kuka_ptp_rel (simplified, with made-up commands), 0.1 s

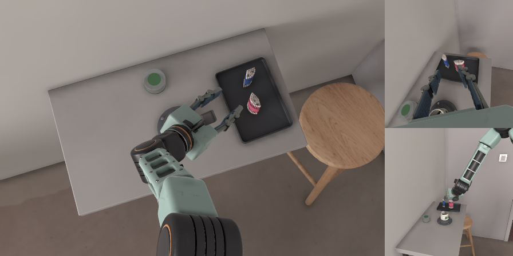R joints 1 47 25 114 57 -51 144, 649 64 131, 74 -29 -61, -37 -93 0, 52. Torso joints 404. Camera 319 16 1226, 22 9 -97, 35 -94 0

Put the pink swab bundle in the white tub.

PTP_REL {A1 -0.30, A2 1.21, A3 -0.36, A4 -3.14, A5 4.10, A6 -0.87, A7 -1.56}
